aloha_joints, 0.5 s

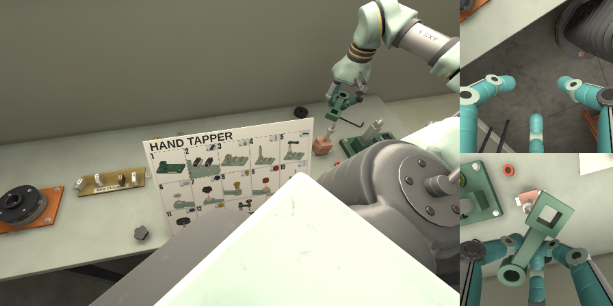R joints 106 106 -102 99 -131 114 121, 246 -638 204, 1 1 -100, 97 25 1, 10, tips 0 -26 146, 5 4 146, -5 4 146. L joints 123 61 -109 126 -106 107 -93, 376 285 319, 0 0 -100, -51 -86 0, 59, tips 0 37 146, 32 -18 147, -33 -19 147. Torso joints 486. Base. Head -42 54. Camera 78 -51 652, 44 -39 -81, -67 -74 0
[2.140, 1.056, -1.908, 2.194, -1.851, 1.874, -1.619, 0.41, 0.000, 0.037, 0.146, 0.032, -0.018, 0.147, -0.033, -0.019, 0.147, 1.842, 1.857, -1.776, 1.732, -2.289, 1.996, 2.106, 0.07, 0.000, -0.026, 0.146, 0.005, 0.004, 0.146, -0.005, 0.004, 0.146, 0.486, 0.000, 0.000, 0.000, -0.731, 0.942]

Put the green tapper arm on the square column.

[2.140, 1.057, -1.908, 2.192, -1.852, 1.874, -1.621, 0.41, 0.000, 0.037, 0.146, 0.033, -0.018, 0.147, -0.032, -0.019, 0.147, 1.836, 1.931, -1.703, 1.511, -2.365, 2.066, 2.181, 0.10, 0.000, -0.006, 0.138, -0.017, -0.009, 0.128, 0.016, -0.009, 0.129, 0.486, 0.000, 0.000, 0.000, -0.731, 0.942]
